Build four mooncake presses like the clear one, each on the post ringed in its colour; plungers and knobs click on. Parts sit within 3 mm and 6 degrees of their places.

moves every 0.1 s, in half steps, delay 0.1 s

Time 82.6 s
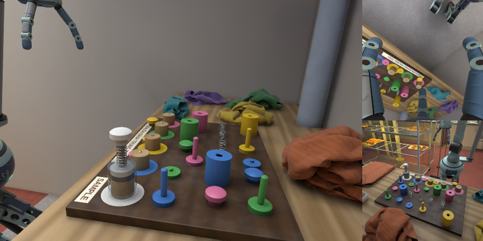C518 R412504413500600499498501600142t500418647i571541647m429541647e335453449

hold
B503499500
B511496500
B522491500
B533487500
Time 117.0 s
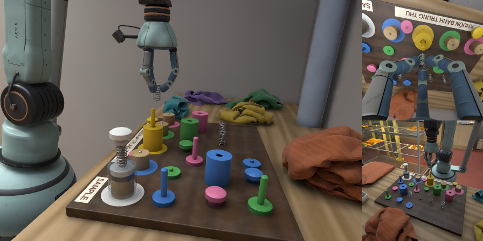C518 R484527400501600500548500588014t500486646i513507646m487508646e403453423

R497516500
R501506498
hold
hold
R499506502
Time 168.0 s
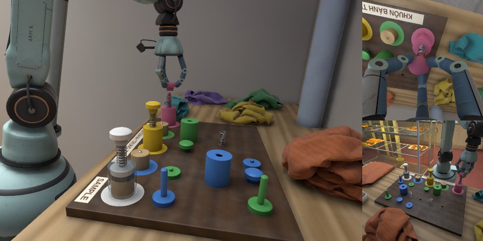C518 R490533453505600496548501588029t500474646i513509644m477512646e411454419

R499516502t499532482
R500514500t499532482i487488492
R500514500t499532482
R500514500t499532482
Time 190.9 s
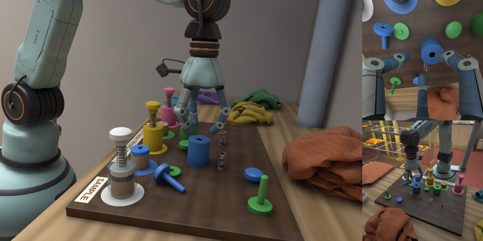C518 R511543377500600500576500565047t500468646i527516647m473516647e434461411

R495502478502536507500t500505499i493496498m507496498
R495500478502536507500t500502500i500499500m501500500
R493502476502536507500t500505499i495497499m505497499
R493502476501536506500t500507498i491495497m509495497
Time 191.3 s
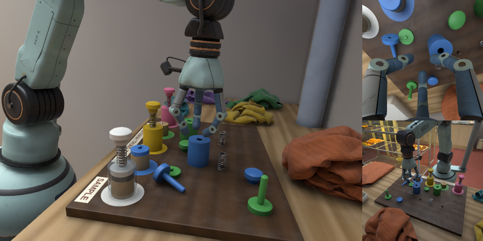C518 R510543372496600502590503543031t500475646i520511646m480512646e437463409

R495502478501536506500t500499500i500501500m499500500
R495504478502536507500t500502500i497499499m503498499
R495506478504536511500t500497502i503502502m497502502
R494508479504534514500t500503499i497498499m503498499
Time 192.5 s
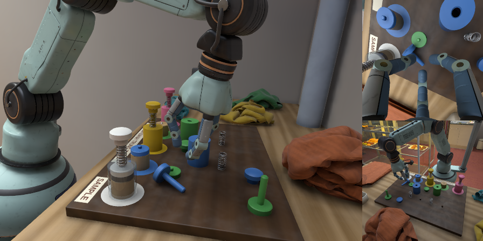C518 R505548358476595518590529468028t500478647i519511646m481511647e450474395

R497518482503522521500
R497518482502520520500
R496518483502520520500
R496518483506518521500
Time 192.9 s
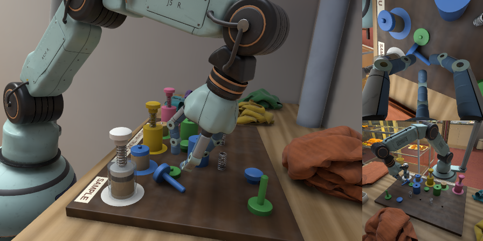C518 R504551354465590525578543454028t500478647i519511647m481511647e456482388

R497518485509510520500
R499516486512504517500
R498510493
hold
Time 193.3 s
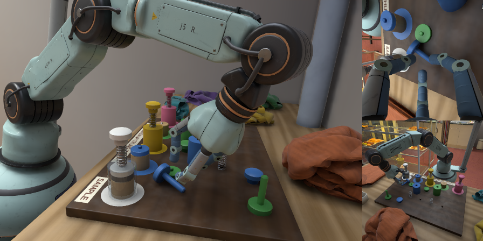C518 R503555351455583533567556451028t500478647i519511647m481511647e462493381

hold
hold
R499510502
R496520502500502500500
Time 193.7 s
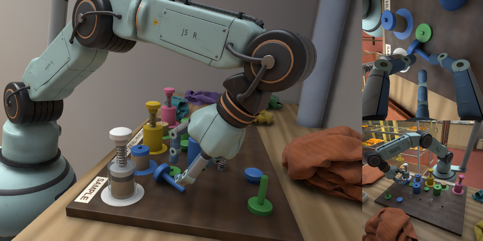C518 R503555351454582534566557451028t500478647i519511647m481511647e463493380

R495524503
R495524503499502502500
R495522503
R497518503
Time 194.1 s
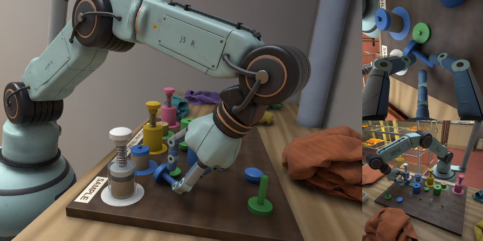C518 R502560352454582535565557450028t500478647i519511647m481511647e463493381

R496516505
R497516503
hold
hold
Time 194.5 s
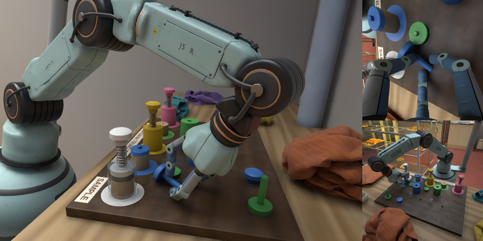C518 R501563353454582535565557450029t500477647i519511647m481511647e463493381

R497504500
Rt500506499i496498500m504498500
hold
Rt500506500i496498500m504497500
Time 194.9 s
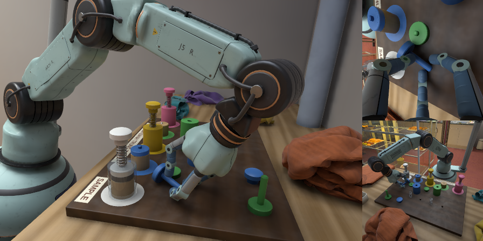C518 R501563353454582535565558450028t500477647i519511647m481511647e463493381

Rt500507499i496497500m504497500
Rt500507499i496497500m504497500
Rt500508499i495497500m505498500
Rt500509499i495498500m505497500
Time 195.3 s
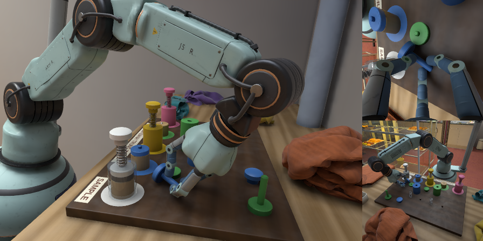C518 R501563353454582535565558450019t500479648i514508647m486508647e463493381

Rt500509498i495498500m501500499
Rt500511498i495497500m500500499
Ri499500499
Rt500512497
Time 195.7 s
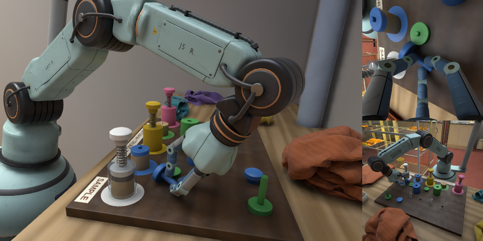C518 R501563353454581535565558450015t500480650i510506648m487507647e463493381

R501510498500500497500t500513497
Rt500513497
Rt500514497
Rt500513496m501500500
Rt500514494i495497498m506497498
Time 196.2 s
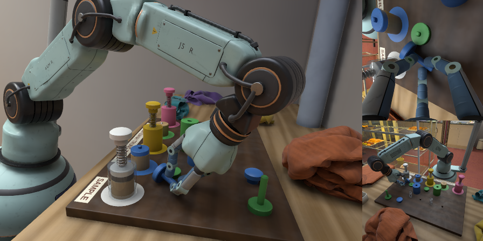C518 R501562353454581536565558451014t500482651i510506646m487507647e463493381

Rt500518492i491494495m510494495
Rt500519491i489493494m512493494
hold
Rm511495494
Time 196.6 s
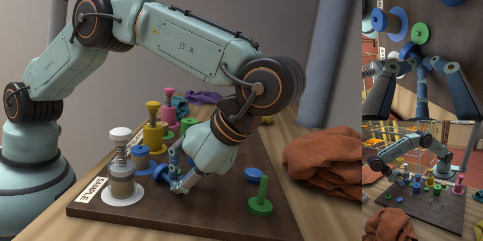C518 R501562353454581536565558451005t500490647i508503646m489504646e463493381

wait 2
R498510499t500506497i491497495m509497495
R500506500t500497500i499501498m502501498
R501498498t500487501i507506500m494506500
R504488495t500484502i511508501m492508501
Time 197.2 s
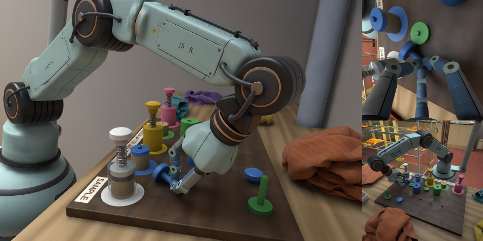C518 R501562353454582535565558451002t500493645i509503646m489503646e463493381

R505480494t500488501m491507501
R507480495m495503501
R504488498
hold
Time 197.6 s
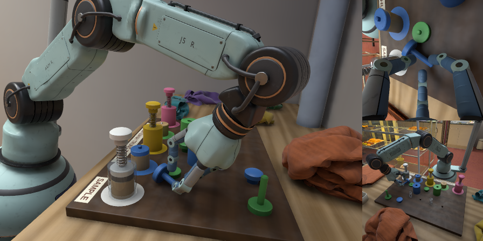C518 R502559352455582535565557450027t500478646i519510647m481511646e463493381

hold
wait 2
R500502500e501496498
Re503492497
Re503486497
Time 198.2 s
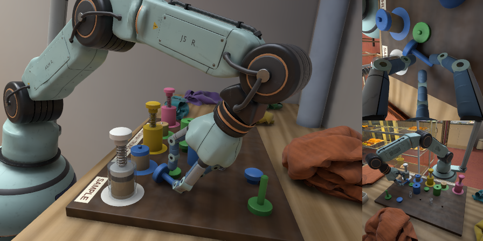C518 R503559352455582535565557450029t500478646i520511647m481511647e463493380

Re503484497
Re504480495
R500502500e505478497
Re505474497
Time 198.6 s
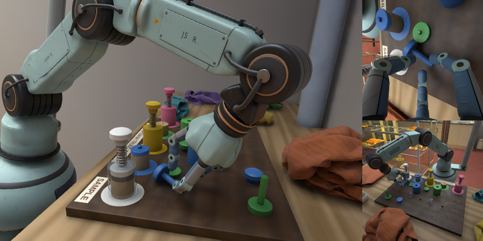C518 R503559351455582535565557450029t500478646i520511647m481511647e463490380

Re507472495
Re507470495
Re508470496
Re508470496
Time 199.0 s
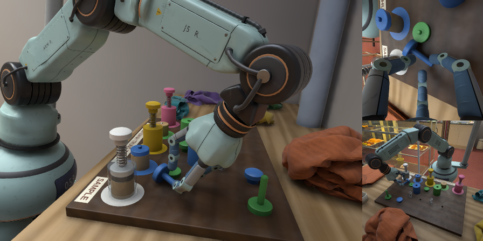C518 R503559351455582535565557450029t500478646i520511647m481511647e464484379

Re509470495
Re509470495
Re509470495
Re511470493
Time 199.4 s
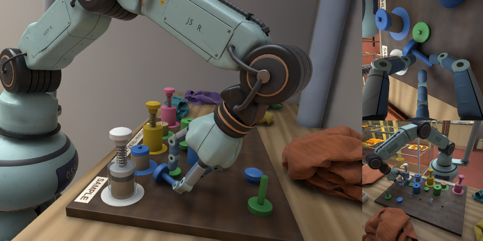C518 R503559351455582535565557450029t500478646i520511647m481511647e466477378

Re511468493
Re512466492
Re511470493
R500500500e509474495
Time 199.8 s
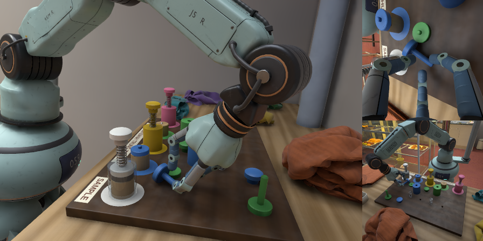C518 R503559351455582535565557451029t500478646i520511647m481511647e469471376

R497500500e507482495
Re505484497
R500498500
hold
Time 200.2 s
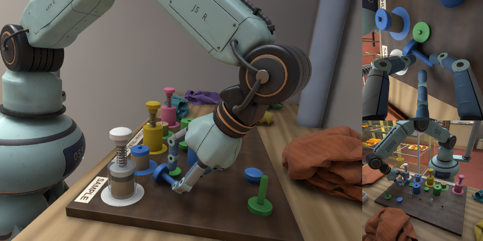C518 R503559351455582535565557450029t500478646i520511647m481511647e470466375

hold
hold
hold
hold
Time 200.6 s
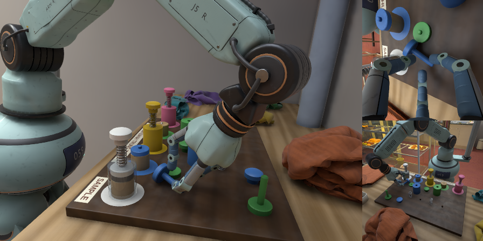C518 R502559351455582535565557450029t500478646i520511647m481511647e470466375

R503500500507500511500
R504502498513500519500
R505506497518500522500
R505506497518500522500
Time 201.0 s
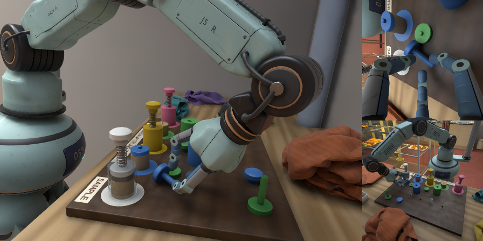C518 R503559351448575540560566454029t500478646i520511647m481511647e473472373

R503504497515500523500
R501504498513500519500
R500502500510500510500
hold
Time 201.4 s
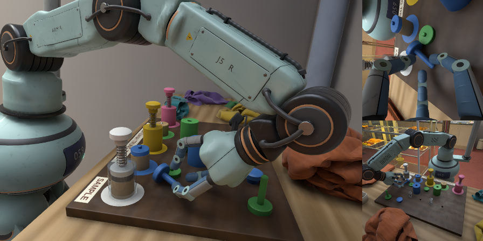C518 R503560351438562547549578462029t500478646i520511647m481511647e477489369

hold
hold
R496510502499502502500
R493518505500504503500
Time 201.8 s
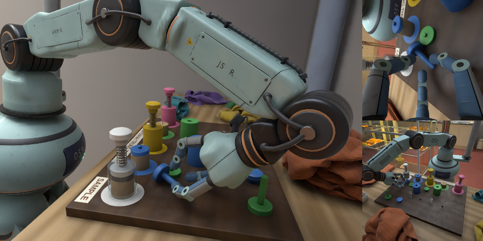C518 R503560351437561548549579463029t500478646i520511647m481511647e477491369

R492518506
R493516505
R496510502
hold
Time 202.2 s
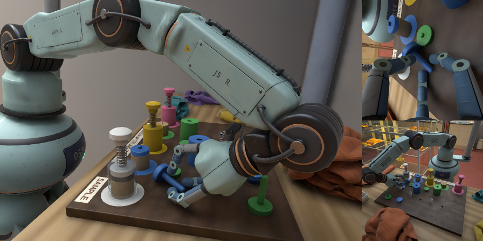C518 R502563352437560549547580462028t500478646i520511647m481511647e477492369

Rt500505500i495498500m505498500
hold
Ri495498500m505498500
Rt500505500i495498500m505498500
